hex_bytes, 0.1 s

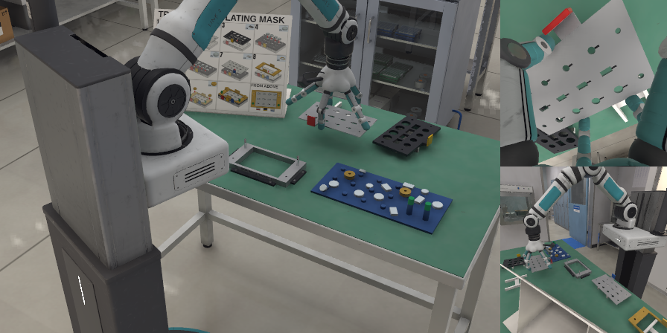R 220 842 1511, -1 100 2, 56 -1 83, 118, tips 0 -63 149, 118 -39 123, 39 56 148, -39 56 148, -118 -38 124. Base. Camera 919, 0 56 83, 100 1 0

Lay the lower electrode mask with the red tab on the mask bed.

7EC6B87FB80080080059D800800800800800800800800800800800800800800800800800800
